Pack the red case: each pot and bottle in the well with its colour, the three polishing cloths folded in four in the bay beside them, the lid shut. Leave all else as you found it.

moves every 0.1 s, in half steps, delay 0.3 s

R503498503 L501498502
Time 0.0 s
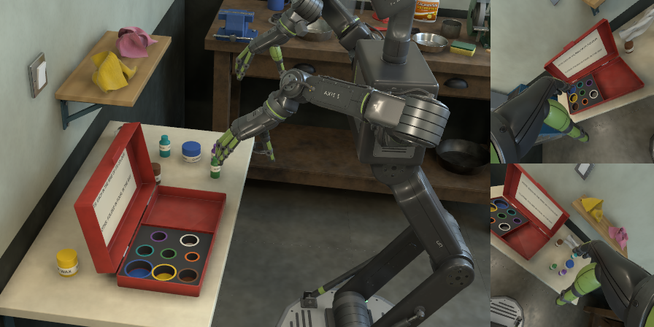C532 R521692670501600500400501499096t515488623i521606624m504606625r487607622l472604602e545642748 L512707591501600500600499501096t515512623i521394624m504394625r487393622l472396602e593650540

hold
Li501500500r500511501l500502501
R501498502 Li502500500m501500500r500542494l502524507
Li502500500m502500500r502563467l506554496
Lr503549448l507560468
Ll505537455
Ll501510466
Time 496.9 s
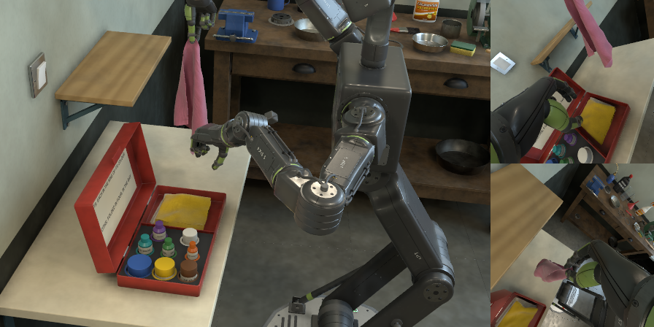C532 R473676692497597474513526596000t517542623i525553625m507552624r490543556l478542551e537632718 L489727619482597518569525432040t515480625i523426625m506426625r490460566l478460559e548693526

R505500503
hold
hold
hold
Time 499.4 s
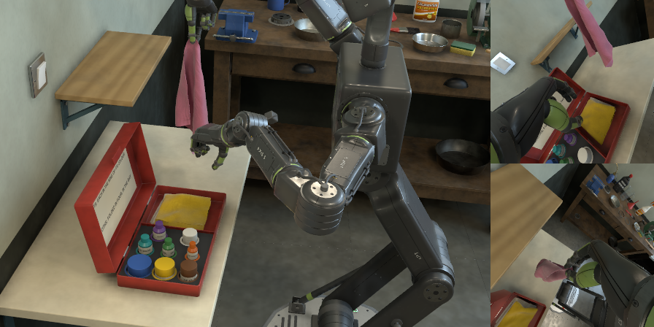C532 R474676692497597474513526596000t517542623i525553625m507552624r490543556l478542551e537632719 L489727619482597518569525432040t515480625i523426625m506426625r490460566l478460559e548693526

L494496515515486500500t500503500i500497500m500497500
L491496518519482499500
L488496522523480498500t500503500i500497500m500497500
L487496524525478499500
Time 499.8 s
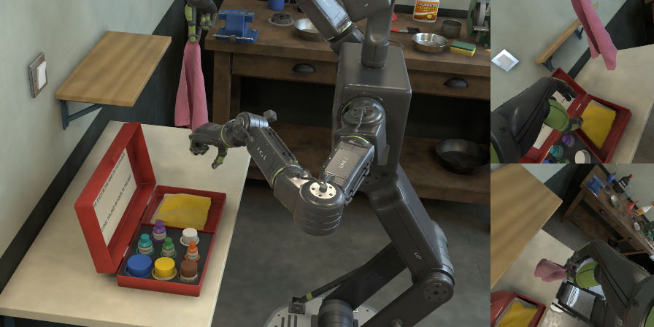C532 R474676692497597474513526596000t517542623i525553625m507552624r490543556l478542551e537632719 L488726621481596523573529438045t515483625i523423625m507423625r490460566l478460559e548694526

L490496522523478500500t500503500i500498500m500498500
L490496522523478500500
L489496524523478498500t500503500i500497500m500498500
L489496524523476498500i500498500
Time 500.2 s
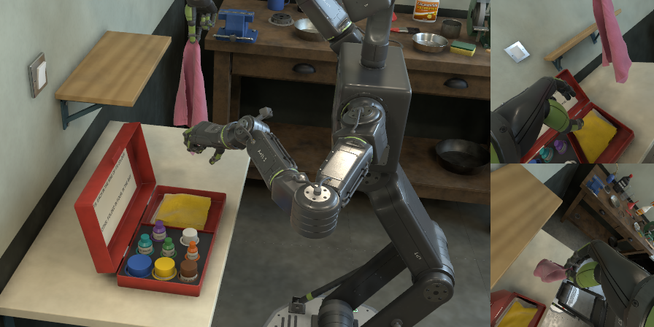C532 R474676692497597474513526596000t517542623i525553625m507552624r490543556l478542551e537632719 L485726626478591535581537455051t515486625i523420625m507420625r490460566l478460559e546696527

L488496522523476498500t500503500i500497500m500497500
L488496522523478498500
L490496522523478498500t500502500i500498500m500498500e476526520
L491496525523478498500e473528524
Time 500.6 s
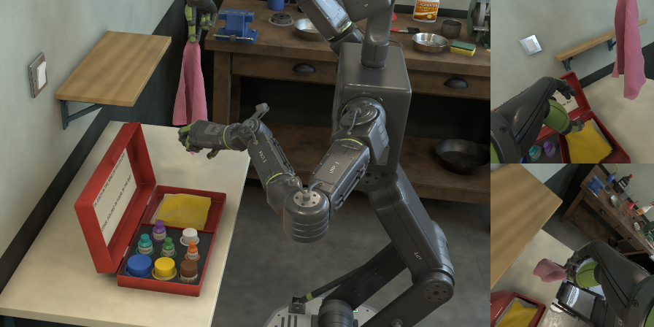C532 R474676692497597474513526596000t517542623i525553625m507552624r490543556l478542551e537632719 L482725630473585545587542474056t515489625i523418625m507418625r490460566l478460559e542701530

L493498525523478500500t500501500i500499500m500499500
L496498524523478500500
L500498523523478498500t500501500i500499500m500499500
L502498523523478498500
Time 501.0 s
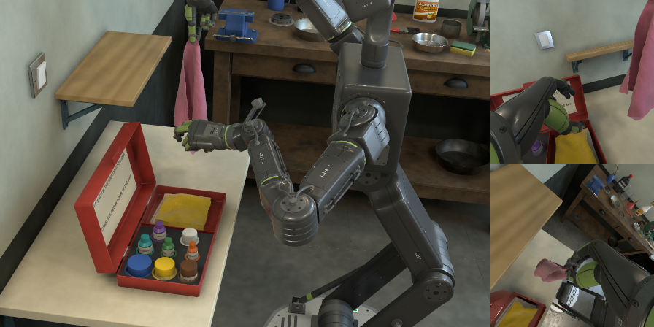C532 R474676692497597474513526596000t517542623i525553625m507552624r490543556l478542551e537632719 L478724635465576555590543499061t515491625i523415625m507416625r490460566l478460559e537707534

L503500526521478498500t500502500i500499500m500498500
L505500526521480499500
L505500526521480499500i500499500
L504498524521478498500i500499500e478542552
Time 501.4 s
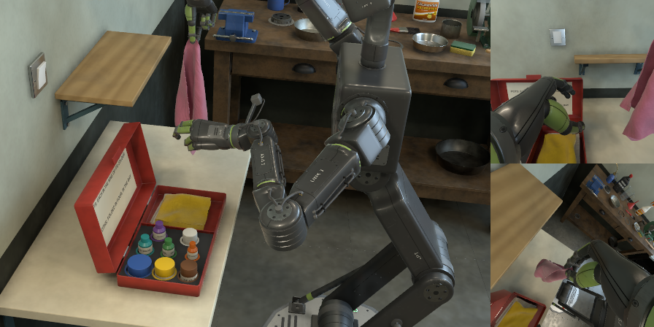C532 R474676692497597474513526596000t517542623i525553625m507552624r490543556l478542551e537632719 L478724640457567560590541518062t515492625i524415625m507415625r490460566l478460559e533716541

L504498524521478498500t500501500i500498500m500499500e478538552
L503500526521480499500i500499500e483538555
L503500526523480500500t500501500i500499500e488542559
L505500526523478498500e488540561
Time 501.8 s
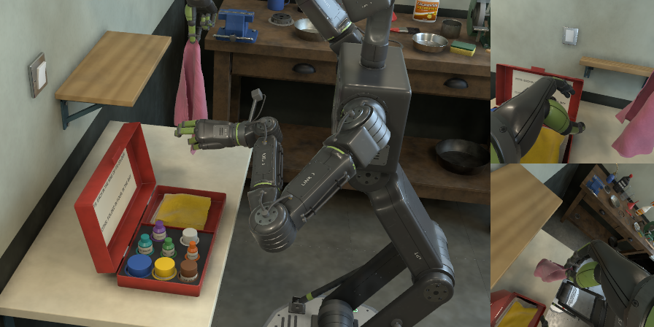C532 R474676692497597474513526596000t517542623i525553625m507552624r490543556l478542551e538632719 L478724645447557563585534541065t515493625i524413625m507413625r490460566l478460559e528726551

L505500526521478498500t500502500i500499500m500499500
L503498526521478499500
R502498501 L503500526521480499500i500499500m500498500
L503500526523480498500i500499500
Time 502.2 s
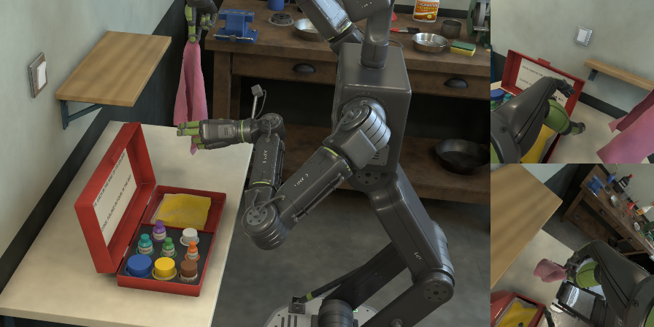C532 R474676692497597474513526596000t517542623i525553625m507552624r490543556l478542551e538632719 L478724651438547563577524559067t515494625i524412625m507412625r490460566l478460559e525734563

L505500526523480498500
L504498522519480499500e508530562
L503498519515484500500e516532556
L503498513513488499500e520530543
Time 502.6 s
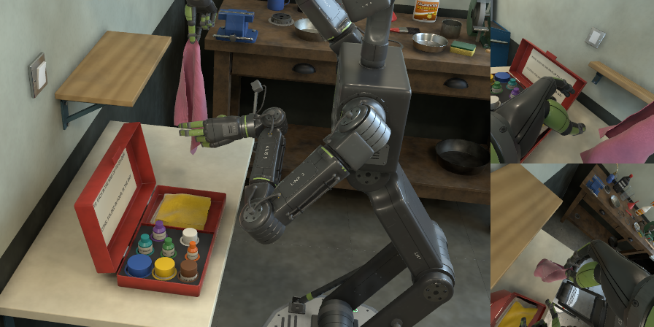C532 R474676692497597474513526596000t517542623i525553625m507552624r490543556l478542551e537632718 L478724656429538559567512573070t515495625i524411625m507411625r490460566l478460559e524742577

L504498507508492500500e517522528
L503498503
hold
hold
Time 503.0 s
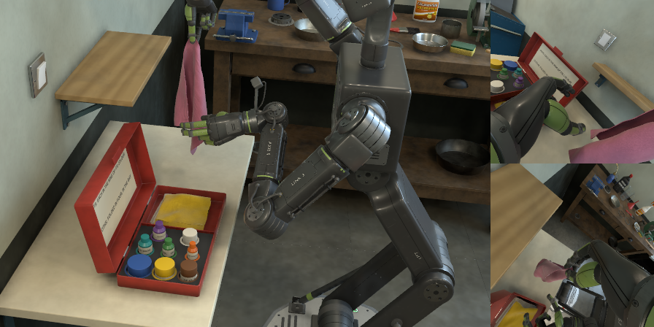C532 R474677692497597474513526596000t517542623i525553625m507552624r490543556l478542551e537632718 L478723659423532555559504580070t515495625i524411625m507410625r490460566l478460559e527748589

L499498502
L498498506
L495498509
L494496513
L491496516
